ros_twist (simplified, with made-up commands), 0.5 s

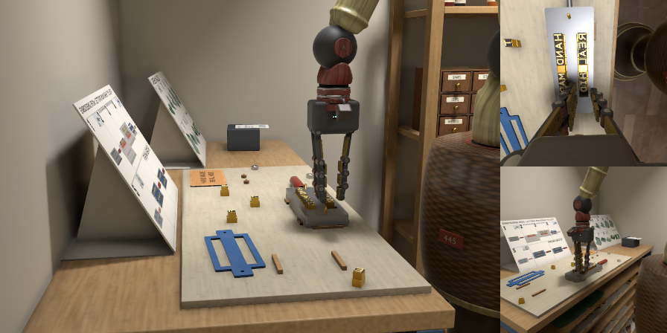R 434 -108 910, 0 0 -100, -93 38 0, 26. Base. Camera 1088 713 1197, -48 -85 -22, -87 50 -1

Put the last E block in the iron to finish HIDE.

twist: {linear: {x: 0.108, y: 0.177, z: 0.028}, angular: {x: -0.01, y: 0.01, z: 0.61}}
gripper: {position: 0.026}
cmd_vel: {linear: {x: 0.000, y: 0.000}, angular: {z: 0.000}}
